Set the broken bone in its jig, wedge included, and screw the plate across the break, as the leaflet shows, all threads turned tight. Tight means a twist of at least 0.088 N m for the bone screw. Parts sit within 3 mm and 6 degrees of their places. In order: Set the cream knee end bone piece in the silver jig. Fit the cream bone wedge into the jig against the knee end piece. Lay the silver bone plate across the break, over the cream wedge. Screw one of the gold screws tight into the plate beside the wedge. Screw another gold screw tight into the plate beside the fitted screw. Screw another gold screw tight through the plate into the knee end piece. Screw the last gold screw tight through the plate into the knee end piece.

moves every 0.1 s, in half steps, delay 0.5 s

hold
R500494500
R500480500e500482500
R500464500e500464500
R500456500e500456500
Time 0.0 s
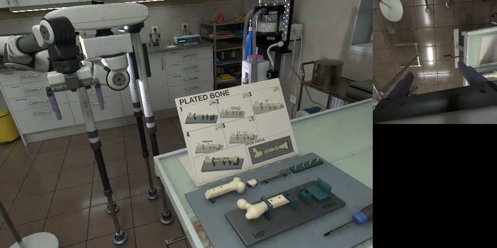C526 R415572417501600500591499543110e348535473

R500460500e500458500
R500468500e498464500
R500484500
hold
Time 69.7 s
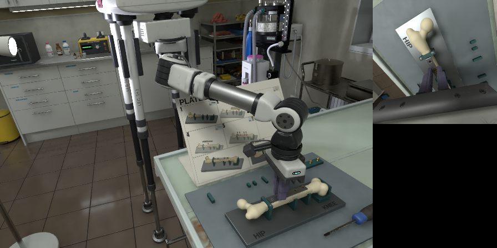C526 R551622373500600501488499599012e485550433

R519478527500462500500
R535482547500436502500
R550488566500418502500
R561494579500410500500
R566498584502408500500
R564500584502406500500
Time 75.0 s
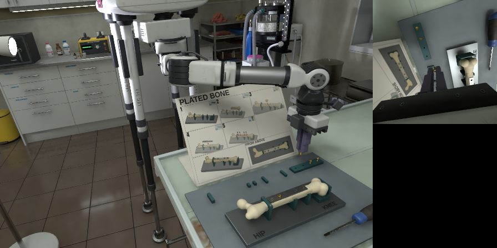C526 R578613408500600501549501413007e492550433

R433500418498406502500
R435502420500406500500
R443504431500418500500
R456506447500434500500
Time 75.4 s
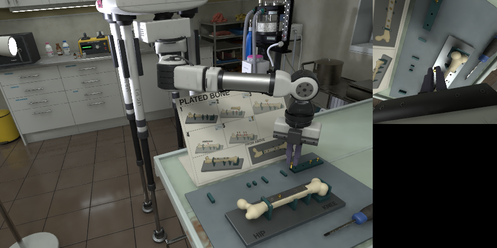C526 R563613391500600501593500464007e483552432

R474510470500460500500
R490514490498482500500
R498510498
hold
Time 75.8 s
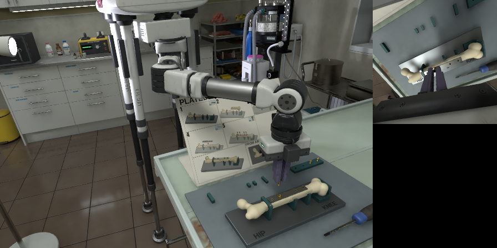C526 R550613376500600501597500523007e480554432

hold
hold
R500502500
R500506500
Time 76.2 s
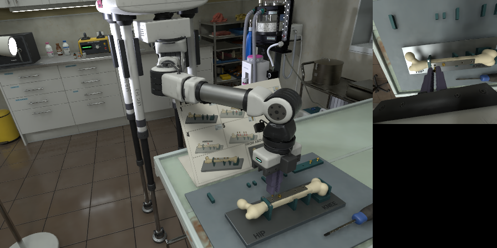C526 R546616371500600500588500547007e480555432

R500510500
R500510500
R500510502
R500510502
R500510500
R500510498
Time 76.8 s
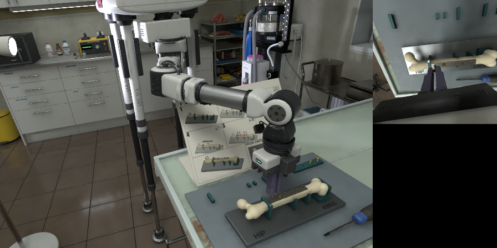C526 R545617371500600500589500547007e479556432

R500508500
R500506500
R500504500
R502504500
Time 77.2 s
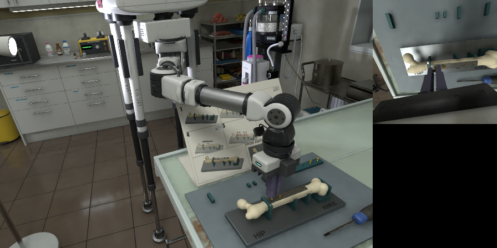C526 R546619371500600500589500547007e479557432

R500500500
hold
hold
hold
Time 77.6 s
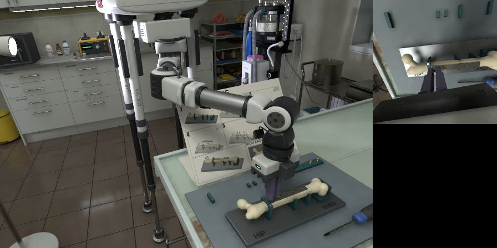C526 R545620371500600500589500546007e479558432

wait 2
R502500500502546500500
R502500500500592500500
R500500500500610500500
R500500500500612500500
R500500500500614500500
